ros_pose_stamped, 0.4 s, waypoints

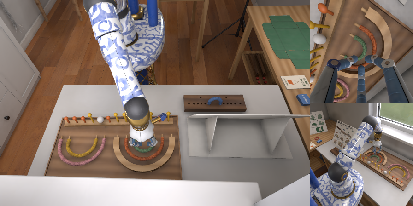R 583 139 89, -5 1 -100, 100 3 -5, 21, tips 0 -19 147, 16 9 146, -16 9 146. Base. Camera 939 229 836, -59 -6 -81, -4 100 -4
pose: {position: {x: 0.5831, y: 0.1391, z: 0.0893}, orientation: {x: -0.695, y: -0.718, z: 0.014, w: 0.019}}
gripper: {position: 0.0215}
thumb: {thumb_x: 0.0000, thumb_y: -0.0190, thumb_z: 0.1471}
index: {index_x: 0.0165, index_y: 0.0090, index_z: 0.1464}
middle: {middle_x: -0.0161, middle_y: 0.0090, middle_z: 0.1464}
base: {forward: 0.0000, left: 0.0000, turn_left: 0.000}

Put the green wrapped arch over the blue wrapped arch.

pose: {position: {x: 0.5955, y: 0.1318, z: 0.0464}, orientation: {x: -0.695, y: -0.719, z: 0.010, w: 0.013}}
gripper: {position: 0.0211}
index: {index_x: 0.0159, index_y: 0.0085, index_z: 0.1463}
middle: {middle_x: -0.0156, middle_y: 0.0087, middle_z: 0.1467}
base: {forward: 0.0001, left: -0.0001, turn_left: 0.000}
